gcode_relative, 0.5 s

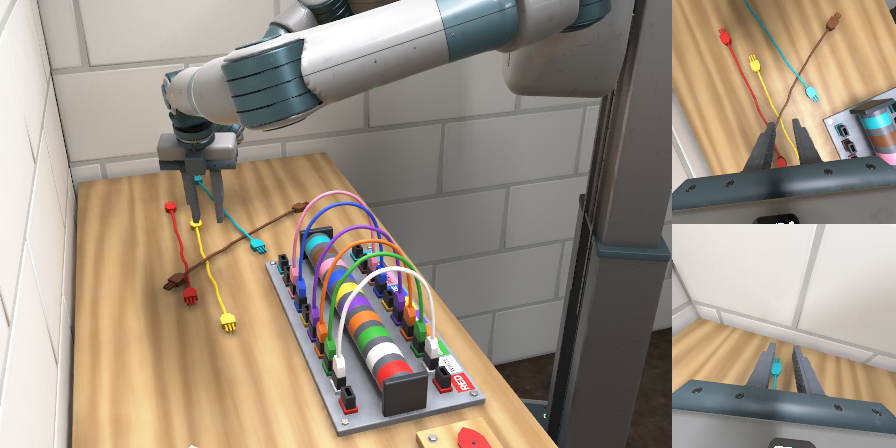R 791 -221 82, 49 -69 -53, -81 -58 1, 32. L 647 149 112, 4 -23 -97, -99 -17 0, 32. Base. Camera 230 1283 710, 14 -88 -46, -99 -15 -1

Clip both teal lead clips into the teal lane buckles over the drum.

T1 G91 G1 X0.2 Y0.7 Z-15.1 A-0.1 B-0.3 C-0.1 S31.9
T2 G91 G1 X0.6 Y-0.2 Z-0.1 A0.0 B0.2 C0.2 S31.9
